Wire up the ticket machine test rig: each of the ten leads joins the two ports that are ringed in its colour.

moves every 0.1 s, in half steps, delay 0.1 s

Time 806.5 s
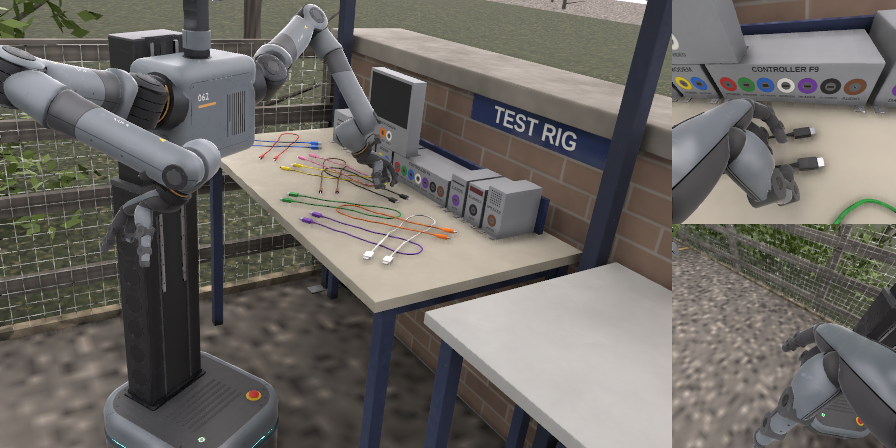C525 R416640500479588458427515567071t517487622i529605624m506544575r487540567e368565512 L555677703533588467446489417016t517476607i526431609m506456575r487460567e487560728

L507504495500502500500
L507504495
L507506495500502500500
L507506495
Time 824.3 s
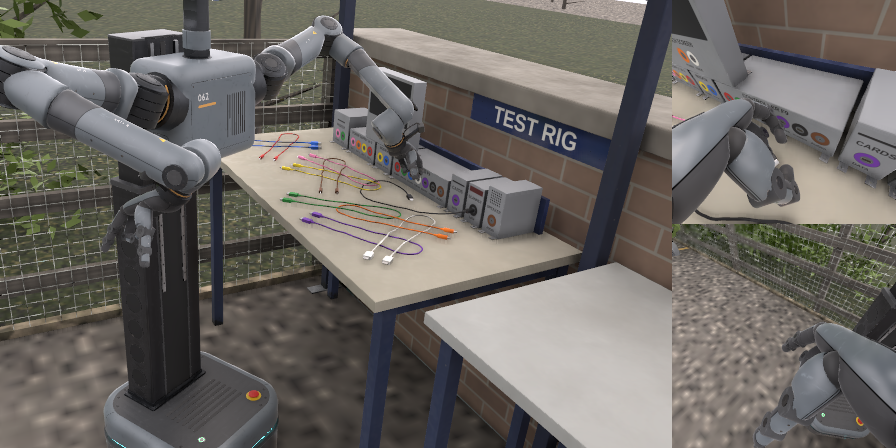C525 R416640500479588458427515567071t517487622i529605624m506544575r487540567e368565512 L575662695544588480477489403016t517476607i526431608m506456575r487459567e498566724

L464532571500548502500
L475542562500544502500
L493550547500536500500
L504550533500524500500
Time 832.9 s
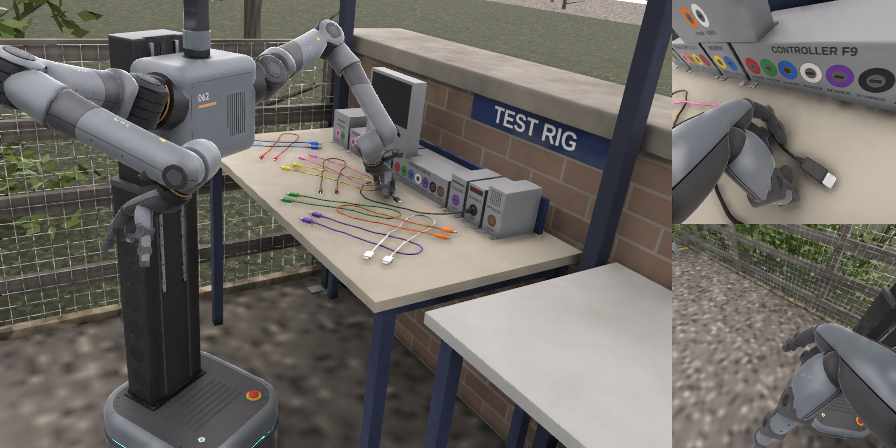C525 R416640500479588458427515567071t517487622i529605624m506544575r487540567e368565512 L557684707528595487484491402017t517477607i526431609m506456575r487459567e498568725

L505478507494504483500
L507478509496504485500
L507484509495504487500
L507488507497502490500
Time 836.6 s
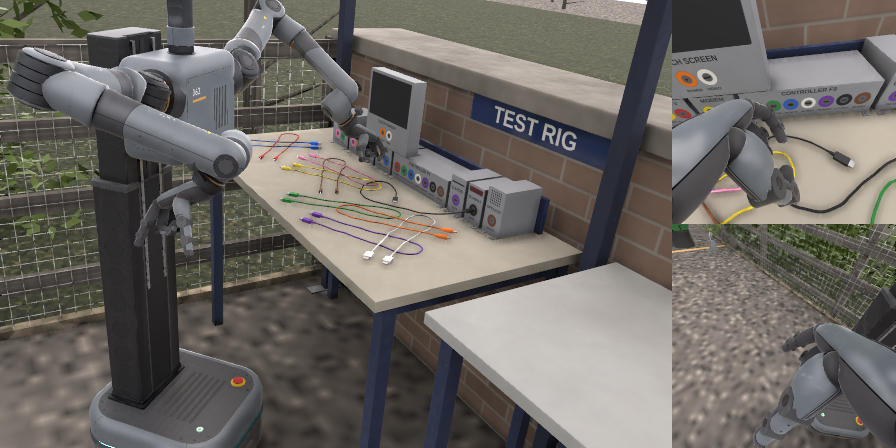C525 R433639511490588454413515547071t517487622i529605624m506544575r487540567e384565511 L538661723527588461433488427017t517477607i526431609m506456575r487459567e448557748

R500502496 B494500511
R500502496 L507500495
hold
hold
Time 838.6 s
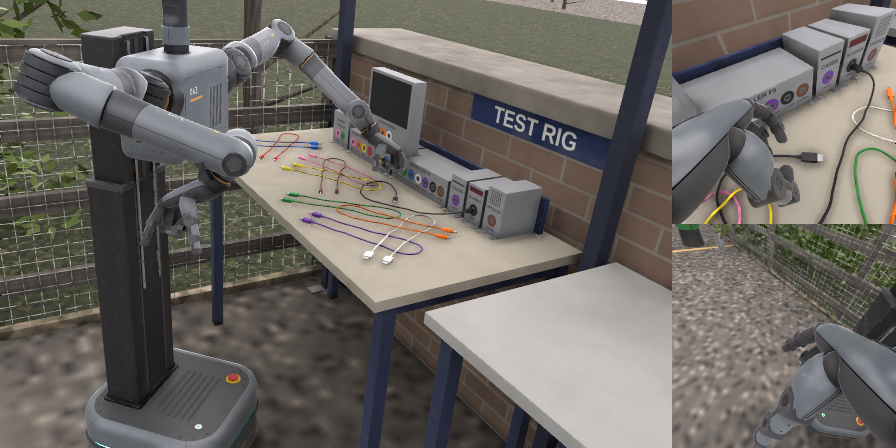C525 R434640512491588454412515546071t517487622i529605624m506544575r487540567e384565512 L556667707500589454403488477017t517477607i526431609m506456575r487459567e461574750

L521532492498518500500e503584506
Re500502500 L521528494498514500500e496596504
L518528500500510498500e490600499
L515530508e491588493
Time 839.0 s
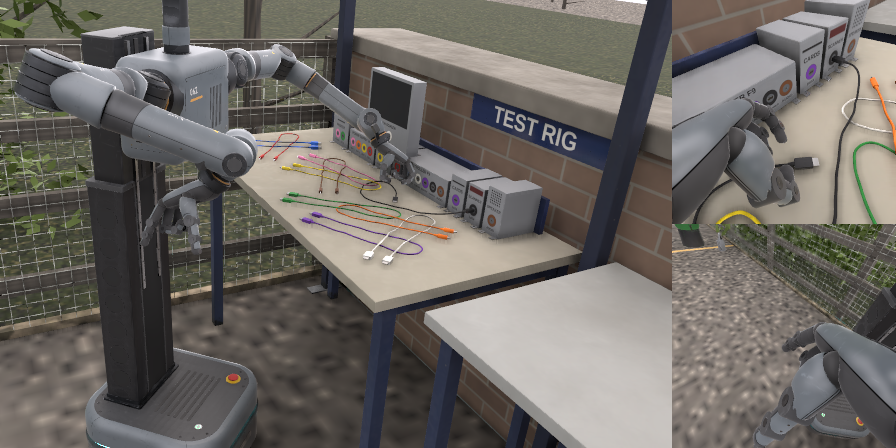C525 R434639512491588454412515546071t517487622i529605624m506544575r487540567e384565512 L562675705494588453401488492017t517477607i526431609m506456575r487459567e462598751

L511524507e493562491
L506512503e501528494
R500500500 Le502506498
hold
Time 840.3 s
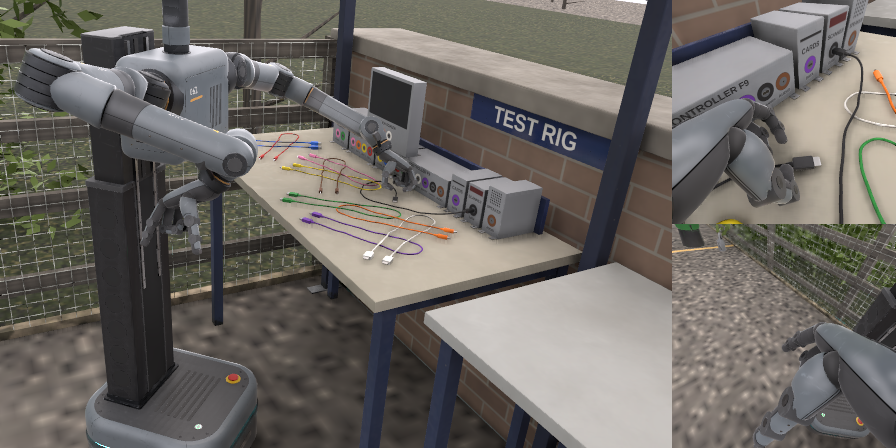C525 R434639512491588454412515546071t517487622i529605624m506544575r487540567e384565512 L563679704494588454401489492016t517476607i526432609m506456575r487459567e462607749

L499504492
L497506492
L497508492
L499508492
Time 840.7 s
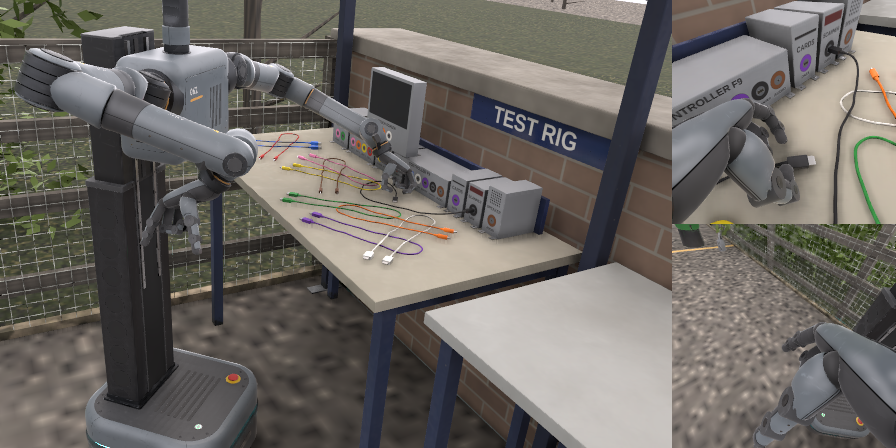C525 R434639512491588454412515546071t517487622i529605624m506544575r487540567e384565512 L563680702494588454401489492016t517476607i526432609m506456575r487459567e462607749

L499508492500502502500
L499508494
L498510496500500500500
L498510498
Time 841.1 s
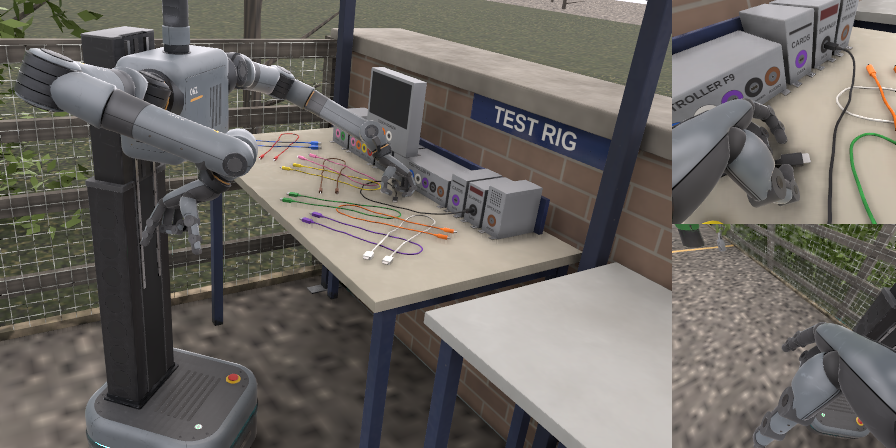C525 R434639512491588454412515546071t517487622i529605624m506544575r487540567e384565512 L562682700493588454401488493016t517476607i526432609m506456575r487459567e463609748

L498508500
L500508500
L500508500
L500508500
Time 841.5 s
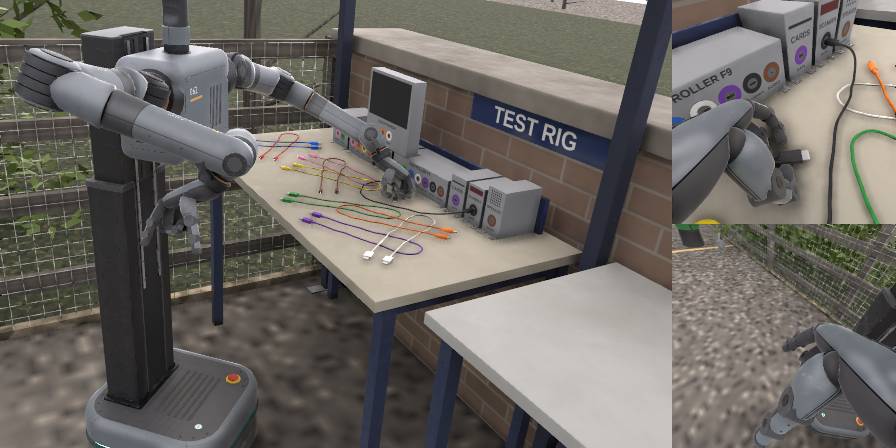C525 R434639512491588454412515546071t517487622i529605624m506544575r487540567e384565512 L562684700493588454401488493016t517476607i526432609m506456575r487459567e463610748

L500508498
L500508498
L500510498
L500500500i500499501
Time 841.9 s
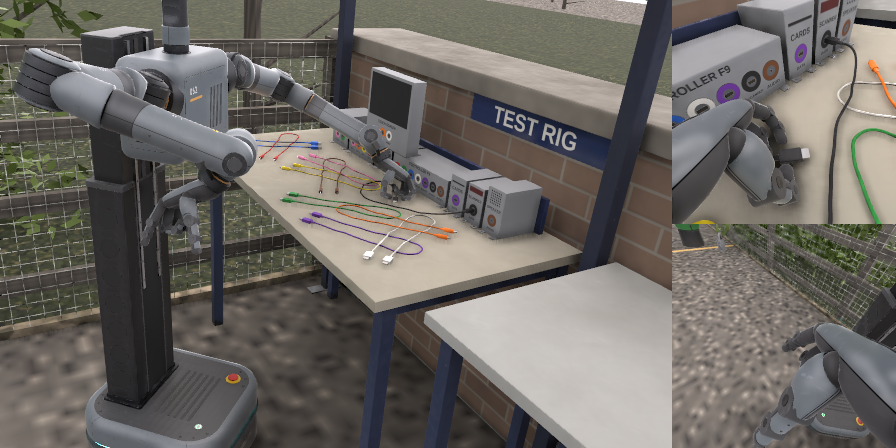C525 R434639512491588454412515546071t517487622i529605624m506544575r487540567e384565512 L562685700493588454401489493015t517476607i526432608m506456575r487459567e463611747

hold
Lr500501500
hold
hold
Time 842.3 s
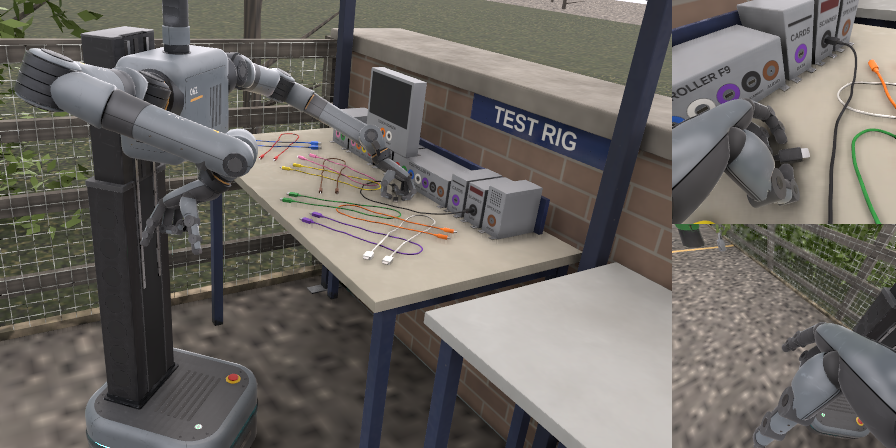C525 R434640512491588454412515546071t517487622i529605624m506544575r487540567e384565512 L562685700493588454401489493015t517476607i526432609m506456575r487460567e463610748

hold
hold
Lt500496500i500503500
L498504498t500495500i500505500r500499500
hold
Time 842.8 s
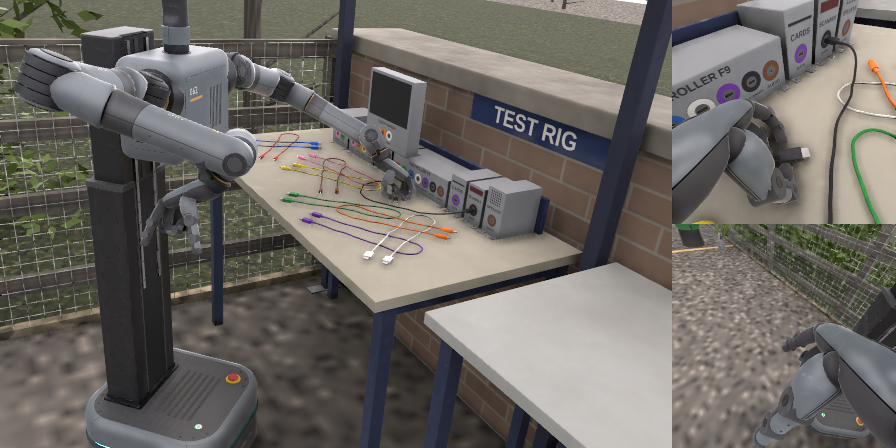C525 R434639512491588454412515546071t517487622i529605624m506544575r487540567e384565512 L562685700493588454401489493011t517473607i526434609m506456575r487460567e463611748

L498506500i500505500
L500508500i500505500
Lt500499500
Lt500498500i500504500
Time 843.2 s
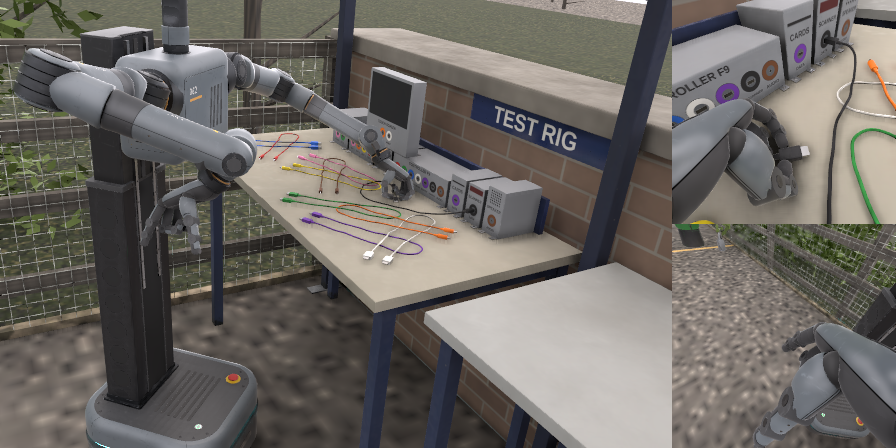C525 R434639512491588454412515546071t517487622i529605624m506544575r487540567e384565512 L562685700493588454401489493006t518471607i525440608m506456575r487459567e463611747

Lt500497501i500502501
Lt500498500i500503499
Lt501489496i499510494m500500497r500500498
L500500502t502481491i498517489r500500497
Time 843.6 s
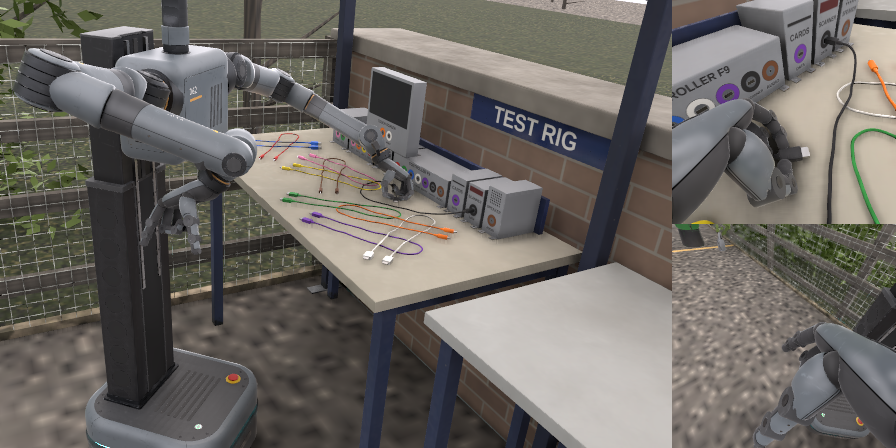C525 R434640512491588454412515546071t517487622i529605624m506544575r487540567e384565512 L562685700493588454401489493004t518469607i525442608m506456574r487459566e463611747

L500490502t503480490i499519488m500500497
L500480500t503482491i499518489m500500497r500500497
L500474498t503486494i499514492m500500497r500500497
L500474500t502491496i499510494m500500497
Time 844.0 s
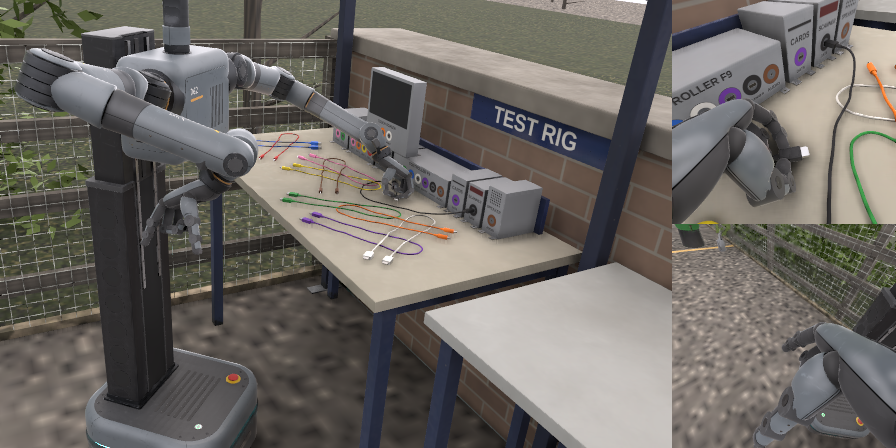C525 R434639512491588454412515546071t517487622i529605624m506544575r487540567e384565512 L562682700493588454401488493003t517468607i525442609m506456570r487459562e463608748

L500476500m500500497r500500497
L500482500m500500497
L500488500m500500497r500499497
L500494500
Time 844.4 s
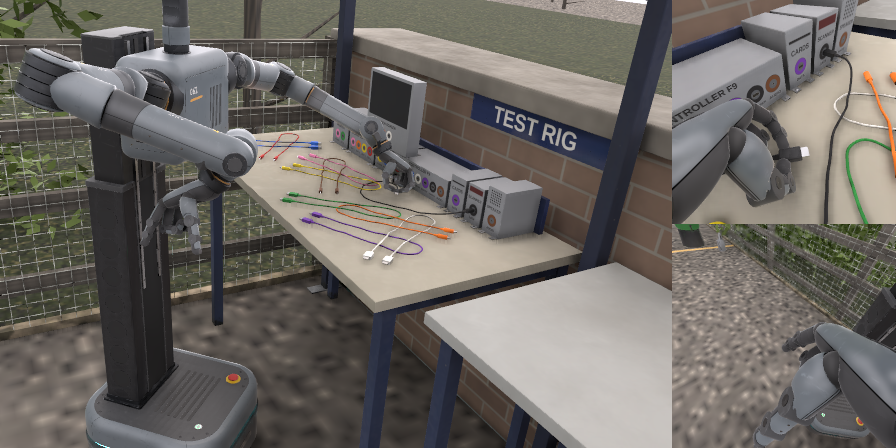C525 R434639512491588454412515546071t517487622i529605624m506544575r487540567e384565512 L562678700493588454401488493003t517468607i525442609m506456566r487459559e462605749

Lm500500497r500499498
hold
hold
L489490493
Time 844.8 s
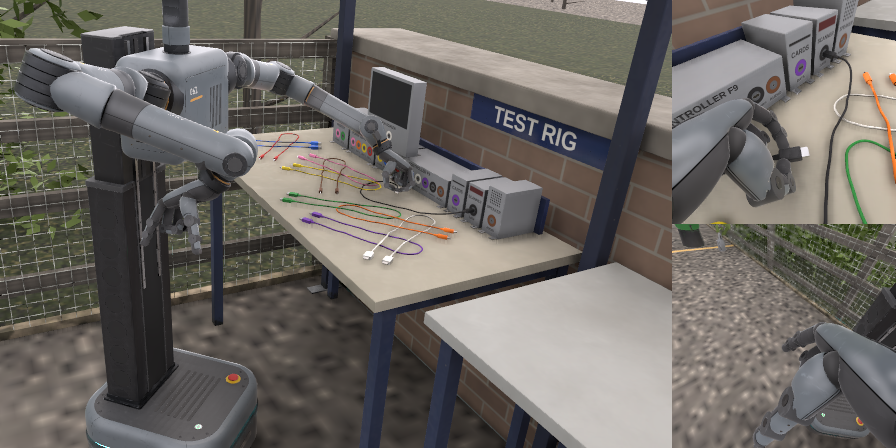C525 R434639512491588454412515546071t517487622i529605624m506544575r487540567e384565512 L562677700493588454401488493003t517468607i525442609m506456564r487458557e462605749

L475474487
L460456480500492500500
L451446472500484500500
L453450471500476500500t502489495i499511493m500499500r500499499
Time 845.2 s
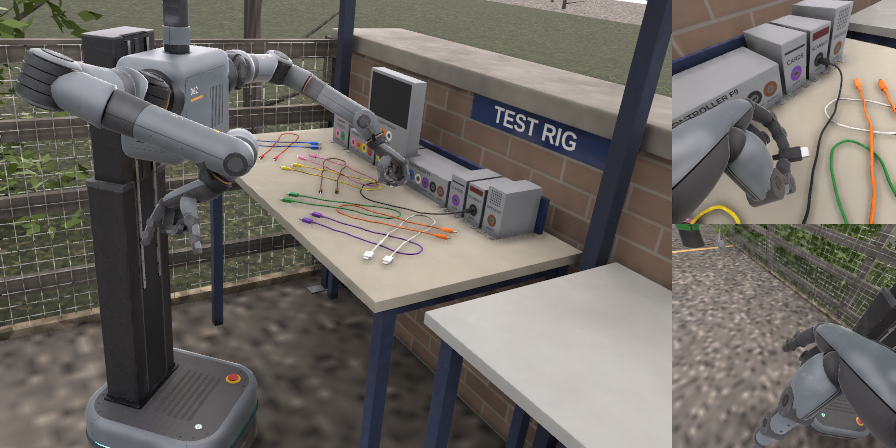C525 R434639512491588454412515546071t517487622i529605624m506544575r487540567e384565512 L555669696496589454402489487003t517468607i525442609m506456563r487458557e459591752

L459456471500468500500t503487494i499513492
L466460476500462500500t503484492i499516489
L474468481500456502500t504482491i499518488
L482470484500450500500t504480489i498519486
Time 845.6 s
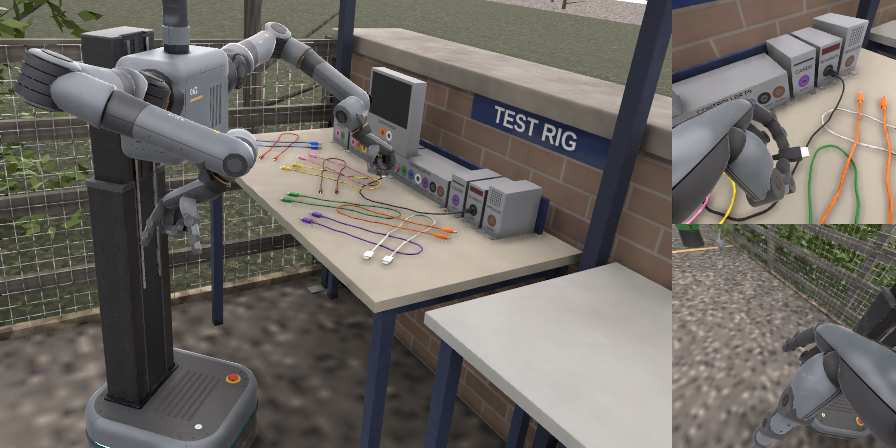C525 R434640512491588454412515546071t517487622i529605624m506544575r487540567e384565512 L547661691509589455409489460003t516468607i525442609m506455563r486457556e458575751

L488472485500446498500t504479489i498520486
L493478487502442500500
L499484488502440500500
L503488490502440500500
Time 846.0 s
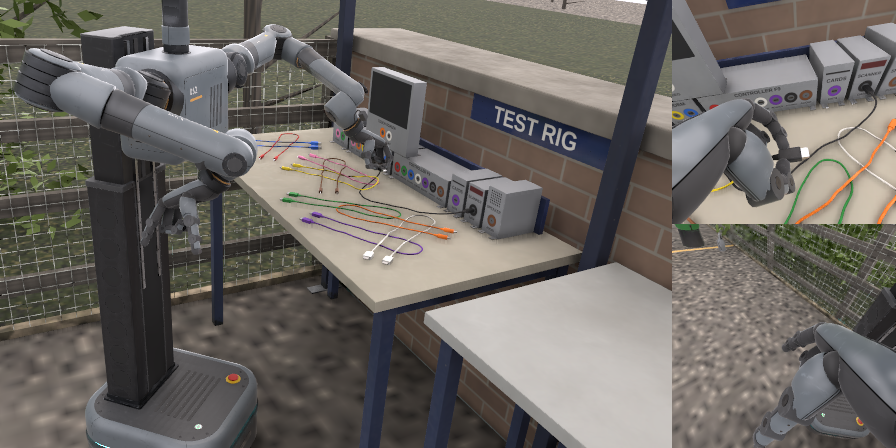C525 R434639512491588454412515546071t517487622i529605624m506544575r487540567e384565512 L546655688528589464434491426003t516468607i525442609m506455563r486457556e462582751

L509492491502440500500
L511498491502440502500
L515504494502440502500
L519506494502440502500
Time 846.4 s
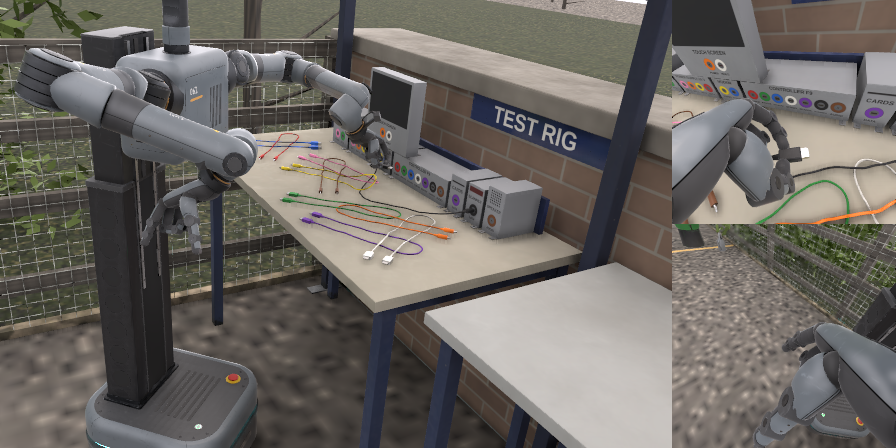C525 R434639512491588454412515546071t517487622i529605624m506544575r487540567e384565512 L549654688541589481472492404003t516468607i525442609m506455563r486457556e473599745

L523510496502440504500e562540444
L524516499502442504500e567508439
L530518501502442502500e563496438
L536520506502442502500e559492436
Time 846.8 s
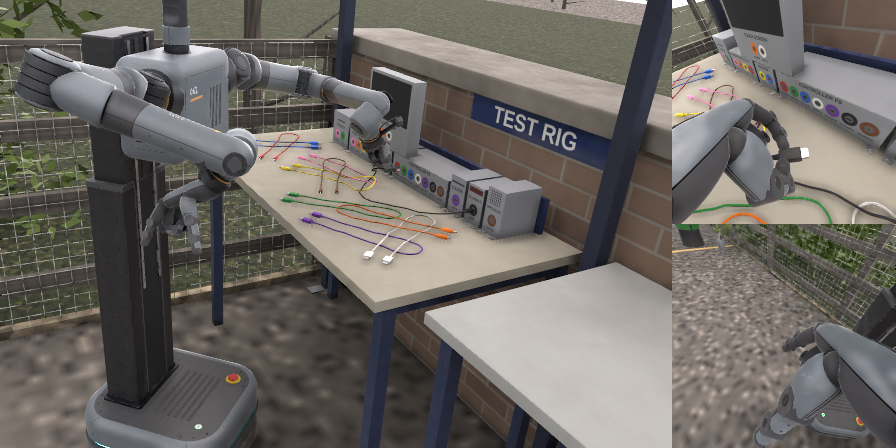C525 R434639512491588454412515546071t517487622i529605624m506544575r487540567e384565512 L555657688543590502517493402003t516468607i525442610m506455563r486457556e486604732

L543526511502444502500e553492435
L549532515502446502500e550492431
L556542520500450502500e546494425
L562548525500458500500e541496422
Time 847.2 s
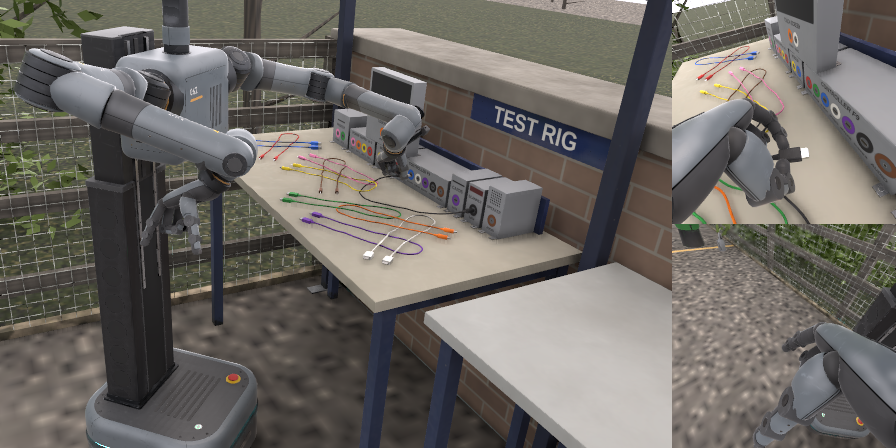C525 R434639512491588454412515546071t517487622i529605624m506544575r487540567e384565512 L565664692537591520556495417003t516468607i525442610m506455563r486457556e498602716

L557546526500472500500e530504429
L550540526500486500500
L534534522
L522524517
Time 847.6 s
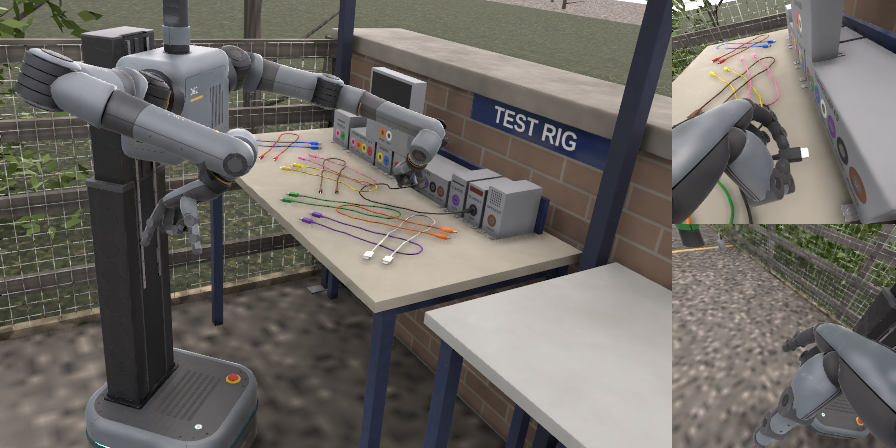C525 R434640512491588454412515546071t517487622i529605624m506544575r487540567e384565512 L575672697533591525567496426003t516468607i525442610m506455563r486457556e502603705

L511512509
Lt505482491i499517488
Lt504487494i499514491m500499498r500499499
L500500500t503491496i499510494m500499499
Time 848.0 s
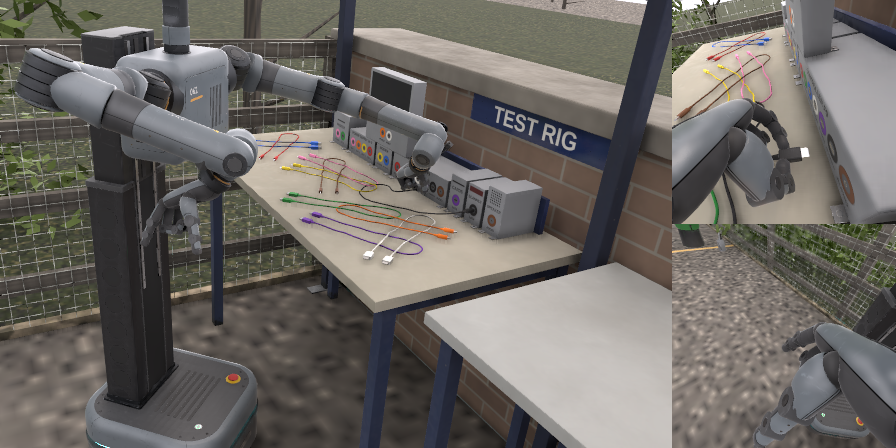C525 R434640512491588454412515546071t517487622i529605624m506544575r487540567e384565512 L577675699534591525567496425003t517468607i525442609m506455563r486457556e503605701

L502500500
L508500503498498500500
L515500508
L517500510498498500500i499509494m500501501r500501501
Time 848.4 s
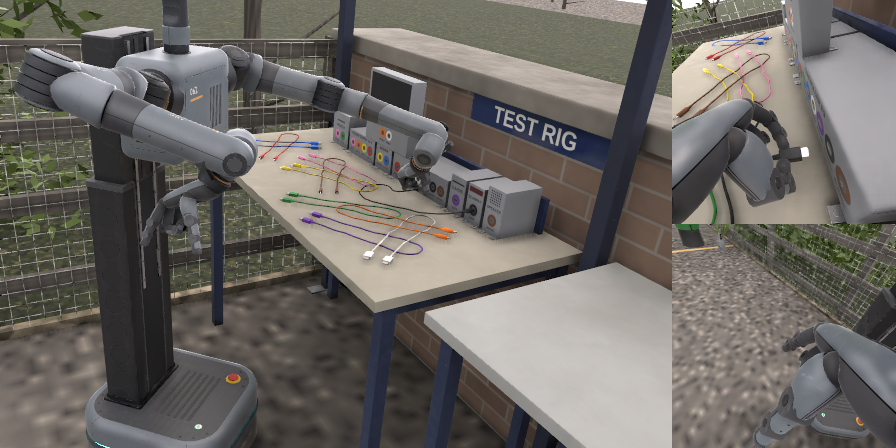C525 R434639512491588454412515546071t517487622i529605624m506544575r487540567e384565512 L579675699534591524567495426004t517468607i525442609m506454562r486456555e504604699

L515500508
L513500507500498498500
L511498507t502492497
L507502507
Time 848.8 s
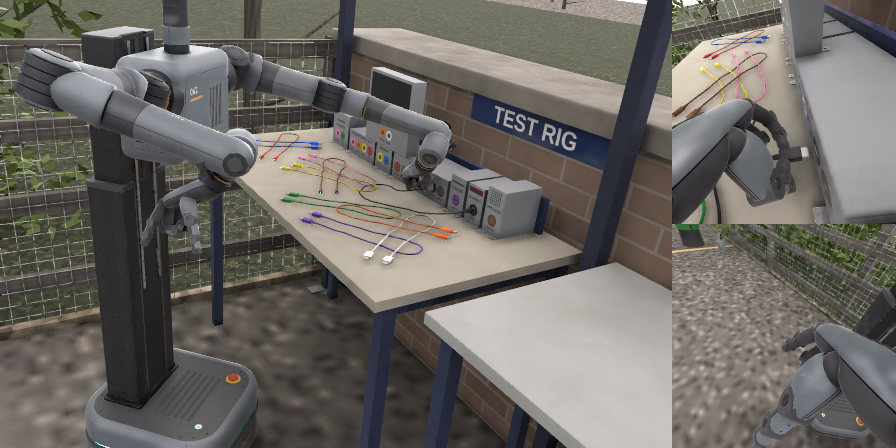C525 R434640512491588454412515546071t517487622i529605624m506544575r487540567e384565512 L582675701534591524568494427003t517468607i525442609m506455563r486457556e504604696

L505504507
L505506507
L506504505
hold
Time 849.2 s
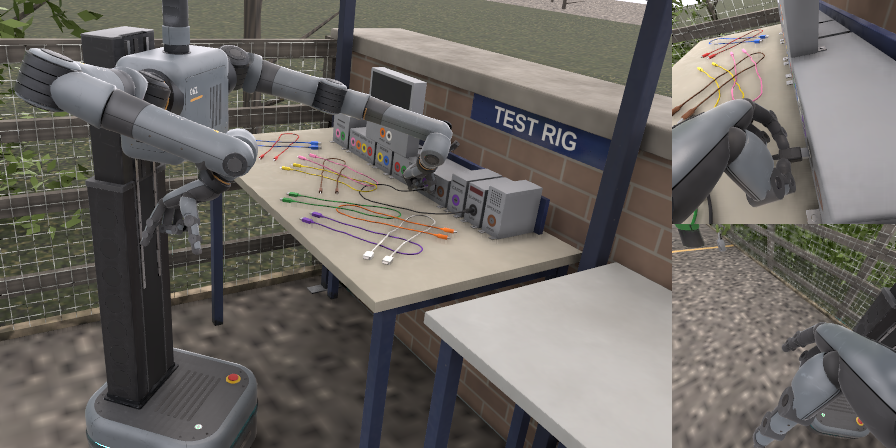C525 R434639512491588454412515546071t517487622i529605624m506544575r487540567e384565512 L584676702534591524568494427003t517468607i525442609m506455563r486457556e505604693

L502498500
L504496500i499509495
L504492498t503491496i499510494
L504492496t502488495i499513493
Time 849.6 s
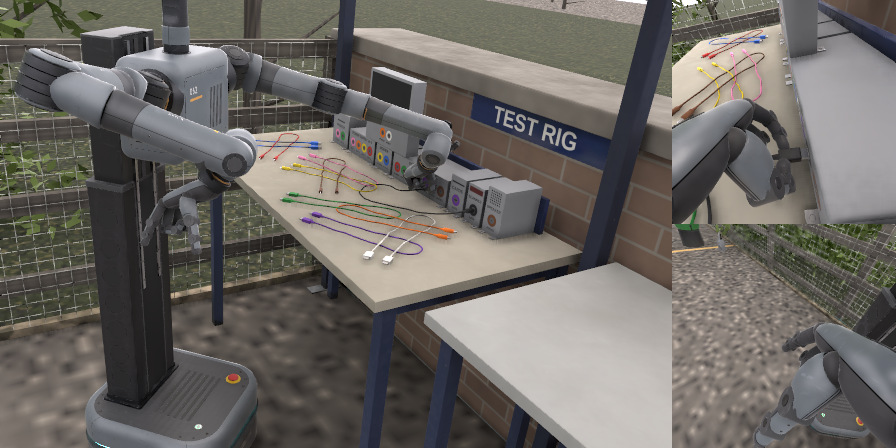C525 R434639512491588454412515546071t517487622i529605624m506544575r487540567e384565512 L584675702534591525568494427003t516468607i525442609m506455563r486457556e505604692

L504492498t503486494i499514492
L502496500496500500500
L502498502492500497500t503486494i499515491
L502502504490500495500t503484493i499517490
